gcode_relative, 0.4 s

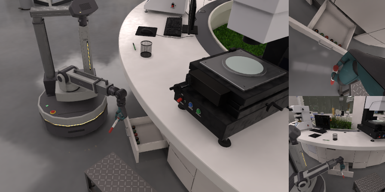R 501 336 347, 0 -61 -79, 28 76 -59, 0, tips 15 35 122, 16 62 122, 7 32 70, -8 28 64, -17 31 56. Camera 1891 138 1632, -77 22 -60, 25 97 4

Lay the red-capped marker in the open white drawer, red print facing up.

G91 G1 X-12.0 Y59.4 Z-11.5 A3.1 B0.0 C23.7 S0.0
